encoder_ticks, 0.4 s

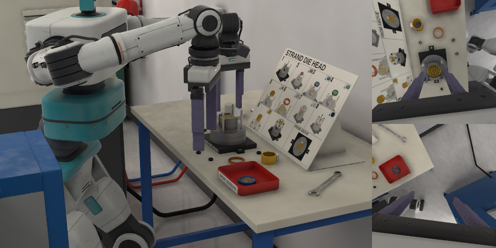R joints 111 57 -94 89 -79 103 -147, 480 -345 226, 0 0 -100, 0 -100 0, 128. L joints 87 45 -80 108 91 -99 8, 437 193 128, 0 0 -100, -82 -58 0, 62. Torso joints 284. Base. Camera 762 -1642 706, -23 92 -32, 97 24 -2
3307,2693,975,3064,1153,3220,381,128,3041,2564,1142,3278,3080,927,2139,62,284,0,0,2048

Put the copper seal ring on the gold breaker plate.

3306,2694,974,3064,1152,3219,380,128,3077,2482,1156,3216,3106,892,2164,62,284,0,0,2048
